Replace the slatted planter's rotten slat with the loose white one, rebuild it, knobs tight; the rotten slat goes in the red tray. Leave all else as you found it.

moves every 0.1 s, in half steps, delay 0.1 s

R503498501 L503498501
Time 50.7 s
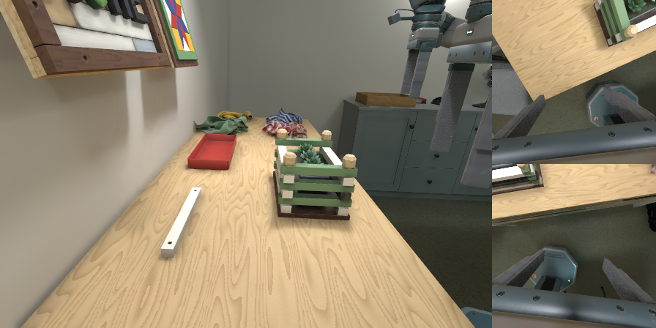C521 R621522463500600500533500594128e671469530 L569532338500600500533500594128e605477262

B503499502
B510497507
B519495513
B529493520
B538491526
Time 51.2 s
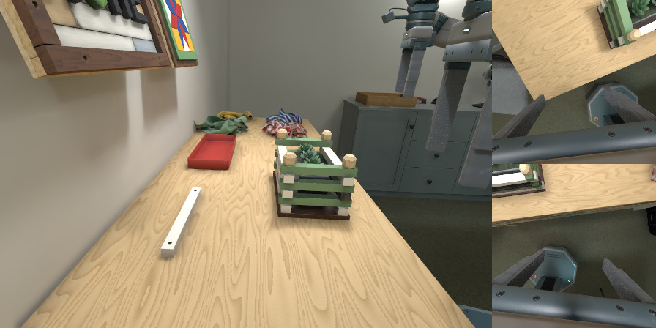C521 R614522463500600500531500595128e664469531 L566531337500600500530500595128e604477263

B544490530
R502500499 B549489533
B552488536
B554487538
B553488537
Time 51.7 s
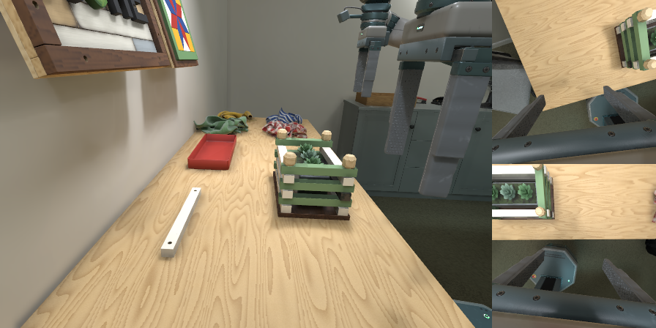C521 R581522463500600500519500598128e625469536 L549532332500600500518500598128e597477262

B551489535
B546489532
B541490529
B533492524
B525494517
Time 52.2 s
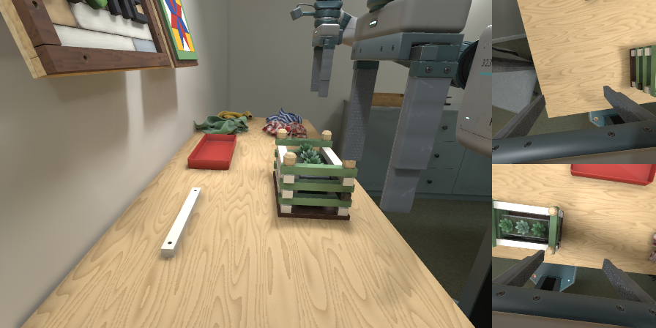C521 R550522458500600500506500600128e583469537 L533532324500600500506500600128e590477261

B516496510
B506498505
hold
hold
hold
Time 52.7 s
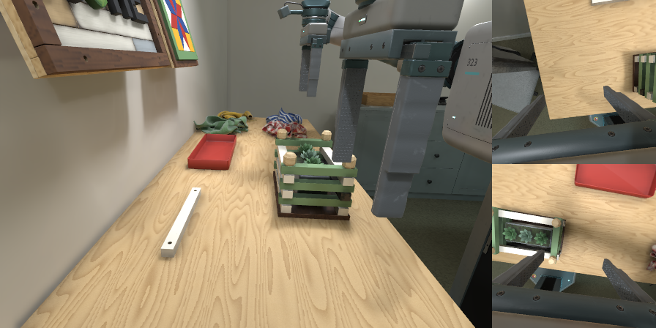C521 R543522457500600500503500600128e571468536 L531531322500600500503500600128e588477260

hold
hold
hold
L504496501
hold
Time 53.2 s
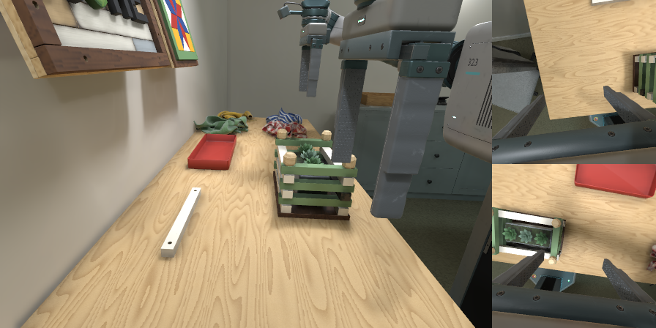C521 R543522457500600500503500600128e570469536 L530532322500600500503500600128e588477261

hold
hold
R500494500500532500460 L504494505500534500460
R497490497500568500460 L505492509500570500460
R491486492500600500460e503470489 L510488520500602500460
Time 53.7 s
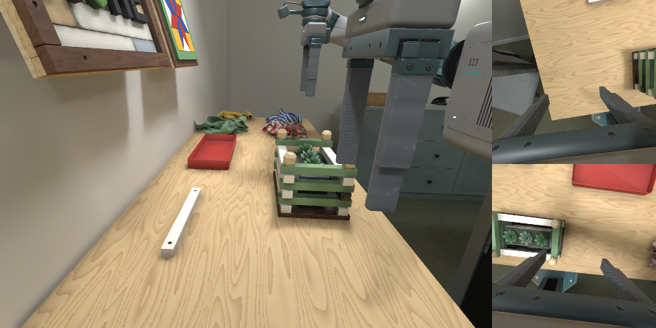C521 R543522456500600500513500599104e571468535 L531531322500600500513500599095e588477261

R485486486501616502460e500462481 L514488531500616500460
R475486479501624502460e494462473 L519488548501624502460
R468490470500626500500e487464464 L523490562501626502460
R462494466498628501500e483468457 L529492579500628500460
R460496466498628501500e484468457 L533492592500628500485
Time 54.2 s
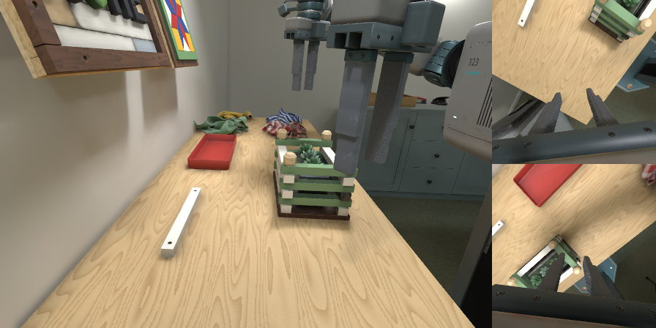C521 R538519452501600501585499553040e570461531 L534529331500600500585500553047e584477263

R466500471501628502500e488468460 L539494607500626500500
R471502475501628502500e491470465 L544494616500624500500
R479508479501628502500e495472470 L547498619500622500500
R482512483499628503500e498474473 L544500616500622500500
R483516486499628503500e499476475 L542502608500624500500
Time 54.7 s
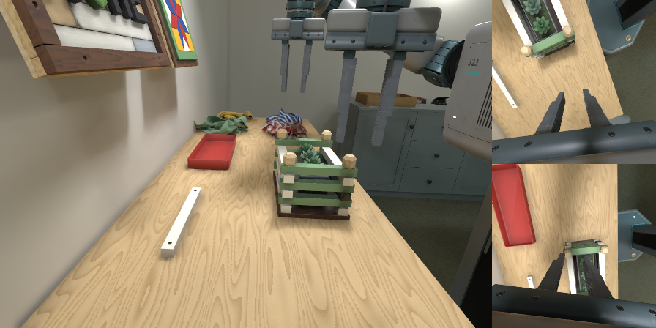C521 R531520446501600501592500461040e568454523 L542529355500600499593500462040e572475274

R483520486500628500500e496476474 L540506601501626497500
R486524488500630500500 L535510592501628497500
R488528487500630500500 L532514582502628499500e447518571
R490534488501628502500 L529518573502628499500e453524565
R491536490501628502500 L526520563502628499500e460526559
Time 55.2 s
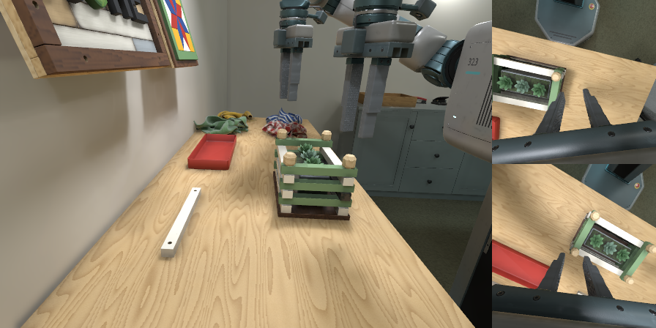C521 R527526443501600500520500402040e568448517 L549531375500600499522499403040e558476291

R493540492501628502500 L521524554502628499500
R494544495500628500500 L518528545502628499500
R496550495500628500500e496484472 L514534533500628500500
R499550496501624502500e497482470 L512536524500624500500
R499544498501604502500e496484472 L509532516500608500500
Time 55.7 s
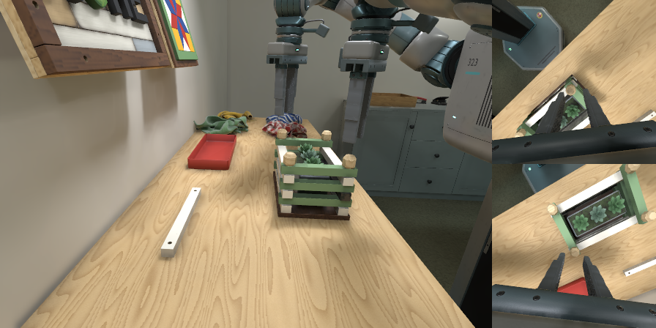C521 R525536441501600500431501427040e567444512 L553537386500600499433500426040e550483302

R502536499501580502500 L505526509502586499500
R502520499500548500500 L503516503502552499500
R502510499500524500500 L503508501500526500500
hold
hold
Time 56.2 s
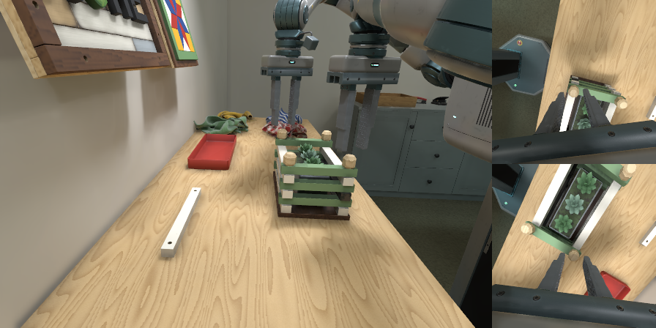C521 R525542441500600500406500466040e567441507 L553542387500600500406500466040e548490304

R503498501
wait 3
R504496501
L504496501
hold
hold
L502498499
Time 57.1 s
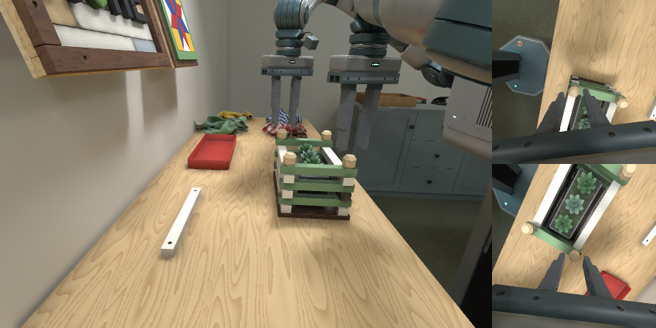C521 R525542441500600500406500466040e567441508 L554541387500600500406500466040e547490305

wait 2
R503522501 L502524499
R503544501 L502546499501498502500
R503554501 L502554499
R500544500 L502544499
R502524499 L503526501
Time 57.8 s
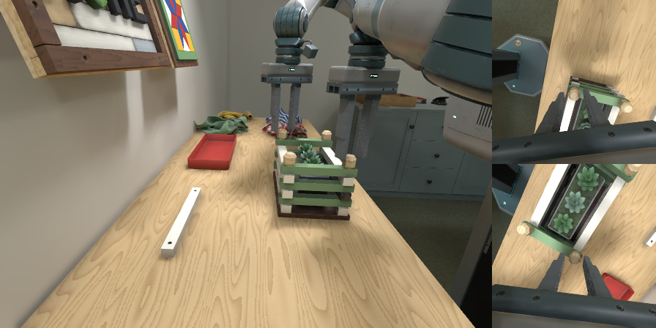C521 R525547441500600500406500466040e565444507 L554547387500600500406500466040e547494304

hold
R504500501
hold
R503500501
hold
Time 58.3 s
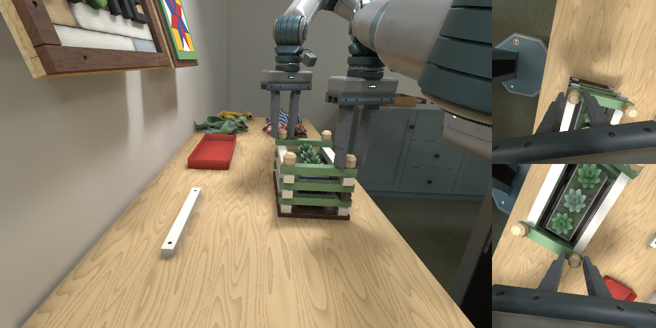C521 R525551441500600500406500466040e564445507 L554551387500600500406500466040e547496304

hold
R502498499500492500460 L502498499500492500460
R502498499500478500500 L502498499500478500500
R502498499498440501500 L502498499500440500500e502490493
R503498501498400501500 L502498499500402500500
R503498501500374500500e488540523 L502498499500374500500
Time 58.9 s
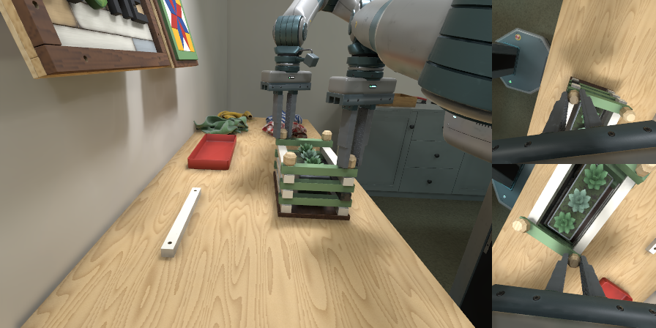C521 R525551441500600500411500454025e564447508 L554551387500600500412500453025e547496304

R503498501500364500500 L502498499500364500500
R503498501500362500500 L502498499500362500500
R503498501500360500500e488544521 L502498499500362500500
R503498501500360500500 L502498499500360500500
R503498501500360500500e490536516 L502500499500360500500e503482495
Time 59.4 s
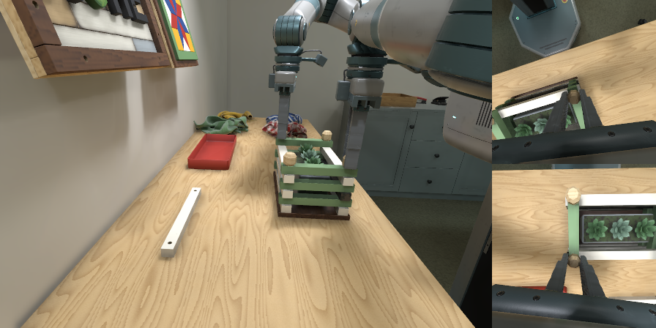C521 R525551441500600500489500401025e561455513 L554551387500600500489500401025e548492303

R503498501500362500500 L502500499500360500500
R503498501500362500500 L502500499500360500500
R503498501500362500500e493532511 L502500499500360500500
R503498501500360500500 L502500499500360500500
R503498501500360500500 L502500499500362500500
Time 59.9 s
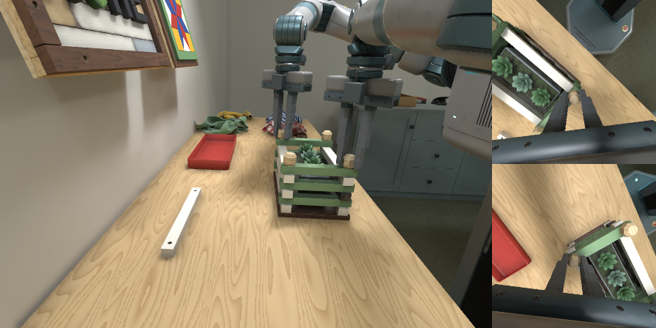C521 R525551441500600500580500441025e560462516 L554551387500600500581500441025e548488303

R503498501500360500500e492530509 L502500499500362500500e506480498
R503500501500362500500 L502500499500362500500
R503500501500362500500 L502500499500360500500
R503500501500360500500e494528506 L502500499499360498500
R501500502500360500500 L502500499499360498500
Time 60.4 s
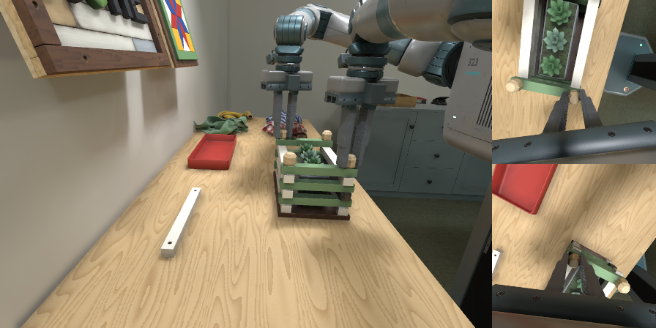C521 R525551441500600500592500540025e559468518 L553551387500600500592500540025e549484303

R501500502500360500500 L502500499499360498500
R501500502500362500500e495526504 L502500499500360500500
R501500502500362500500 L502500499500362500500e505478496
R501500502500360500500 L502500499500362500500
R501500502500360500500 L502500499500360500500
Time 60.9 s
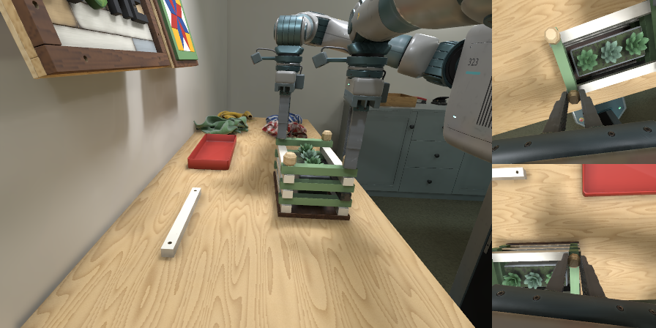C521 R526551441500600500512500599025e558473519 L553551387500600500512500599025e550480303

R501500502500368500500e496518501 L502500499500368500500
R501500502500408500500 L502500499500406500500
R501500502500452500500
hold
hold
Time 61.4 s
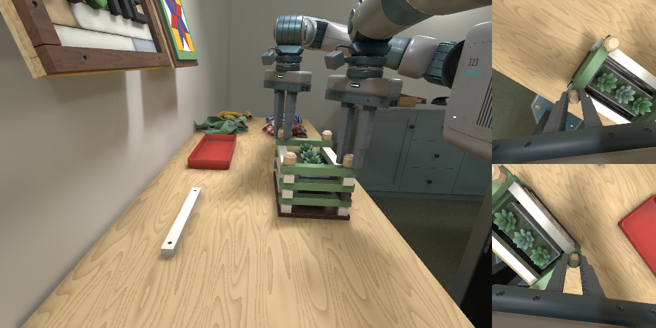C521 R525551441500600500436500577025e557477520 L553551387500600500436500577025e551476303

hold
L502500499500500500500
hold
R503500501500504500511 L502500499500504500511
R503500501500512500500 L502500499500512500500
R502500499500540500500 L502500499500540500500
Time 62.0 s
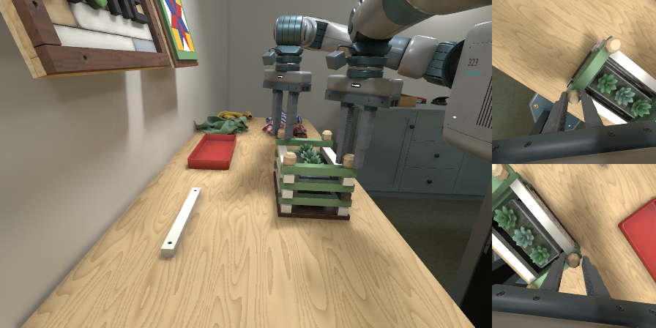C521 R525551442500600500435500576036e557477520 L553551387500600500435500576036e551476303

R501498497500582500500 L504498501500580500500
R501496497500616500500 L504498501500616500500e496516501
R502498499500634500500e503478495 L503498501500634500500
R502498499500638500500 L502498499500640500500
R502496499500640500500 L502498499500640500500
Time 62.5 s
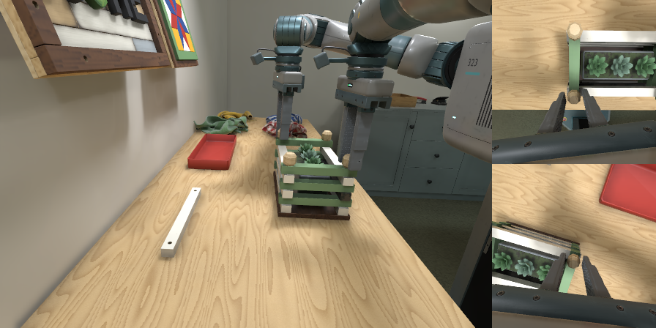C521 R525551441500600500500500600036e558475520 L554551387500600500500500600036e550478303

R504498499500640500500 L502498499500640500500
R502498499500640500500e502480493 L502498499500640500500
R502498499500640500500 L501498502501640502500
R503498501500642500500e503474491 L502498499501640502500
R503498501500642500500 L502500499501642502500
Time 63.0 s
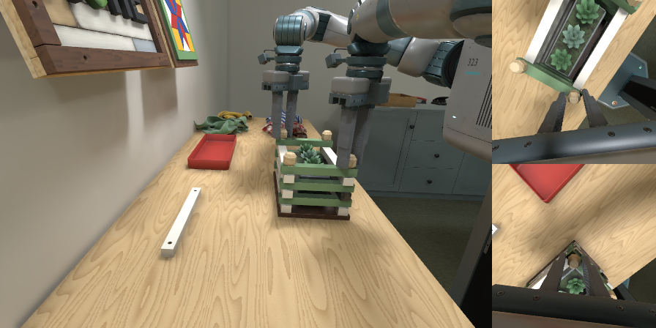C521 R525551441500600500587500550036e558470518 L554551387500600500587500550036e549483302

R502498499500642500500 L502500499500642500500e497516499
R502498499500640500500 L502498499500642500500
R502498499500640500500e505472488 L502498499498640501500
R502498499500640500500 L503498501500640500500
R502496499501640502500 L503498501501640502500
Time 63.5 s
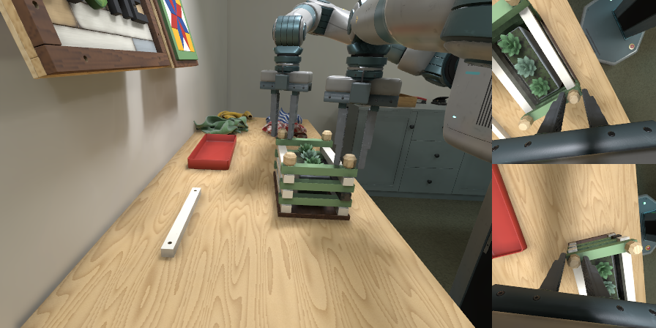C521 R525551441501600500586499449036e559464517 L554551387500600500586500449036e549487303

R502498499501640502500e506470486 L502498499501640502500
R502498499500640500500 L502500499500640500500
R503498501500642500500 L502498499500642500500
R503498501500642500500e507464481 L502498499500642500500e498516501
R502498499500642500500 L503498501500640500500
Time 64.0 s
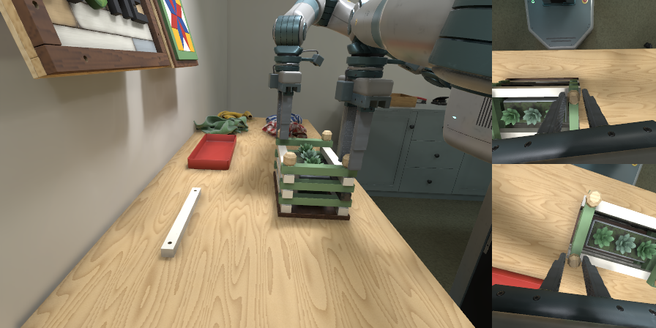C521 R525551441500600500498500400036e561457514 L554551387500600500498500400036e548492303

R502496499500640500500 L502498499501640502500
R502498499500614500500 L502498499501616502500
R503498501500570500500 L502500499500572500500
hold
hold
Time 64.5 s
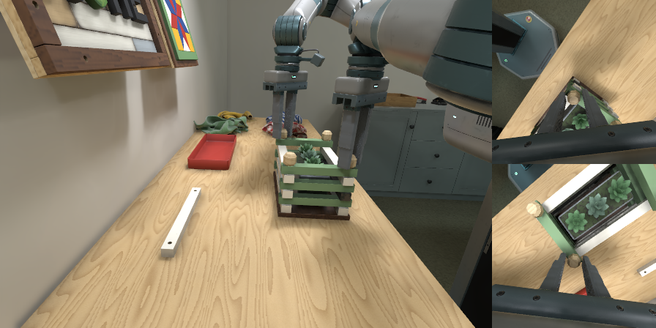C521 R525551441500600499425500433036e563450510 L554551387500600500425500434036e548495304

hold
R502498499
R502498499501498502464 L503498501500498500464
R502498499501492502500 L501498502500492500500
R502498499500478500500 L500498500500478500500
R502498499500442500500 L500498500500440500500
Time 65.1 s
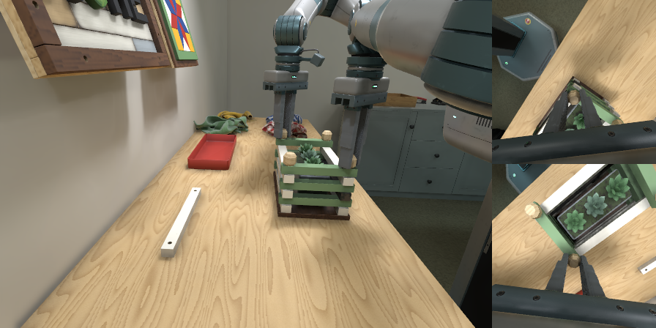C521 R525551441500600500425500434025e563449510 L554551387500600500425500434025e548495304

R502498499500402500500e491528511 L500498500500402500500e503486497
R502498499500376500500 L500498500500374500500
R503498501500364500500 L500498500501364502500
R503498501500362500500 L500498500500360500500
R503498501500362500500e490536514 L500498500500360500500
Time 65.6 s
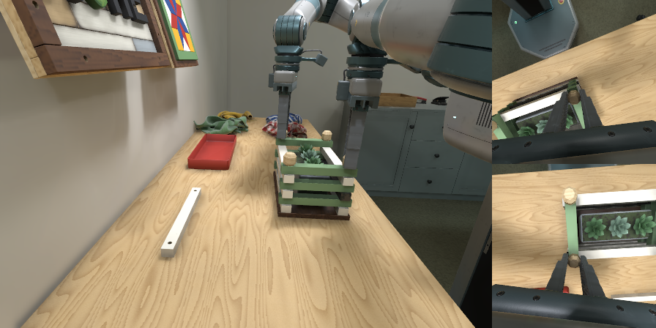C521 R525551441500600500484500401025e562455513 L554551387500600500483500401025e548492303

R503498501500362500500 L502498499498358501500
R503498501500362500500 L501498497498358501500e503476497
R503498501500360500500 L501498497498358501500
R503498501500360500500e492530509 L501498497498360501500
R503498501500360500500 L501498497500360500500
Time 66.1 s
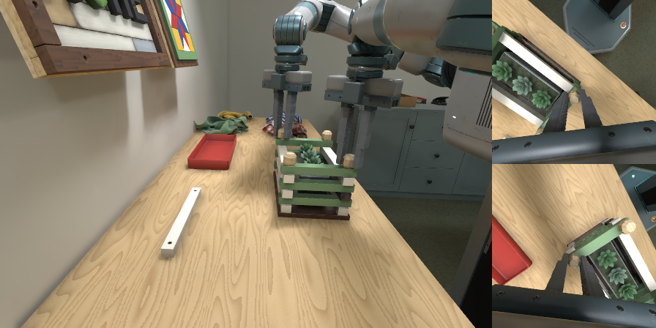C521 R525551441500600500577500436025e560462516 L554551387500600500577500436025e548488303

R503498501500362500500 L501498497500360500500
R503498501500362500500e494528508 L501498497500360500500
R503498501500362500500 L503498497499360498500
R501498502500360500500 L503498497499360498500
R501498502500360500500e495526506 L504498499499360498500e502480499
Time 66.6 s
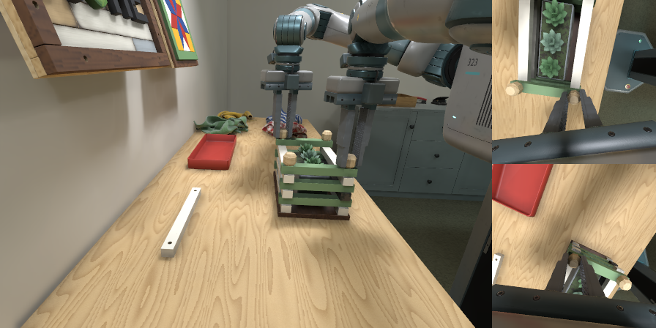C521 R525551441500600500594499534025e559468518 L553551387500600500594500534025e549484303

R501498502500360500500 L504498499499360498500
R501500502500362500500 L504498499499358498500
R501500502500362500500e495524506 L504498499499358498500
R501500502500362500500 L504498499500360500500
R501500502500360500500 L504498499502360499500
